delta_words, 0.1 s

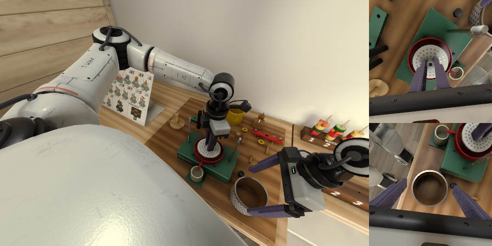R 214 438 151, -35 93 13, 35 0 94, 121. L 100 444 318, 0 100 -1, 16 -1 -99, 19. Base. Head 46 45. Camera 550, 0 71 71, 100 0 0

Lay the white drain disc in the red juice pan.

L right 1 down 5 close 8 B500500500 E500499
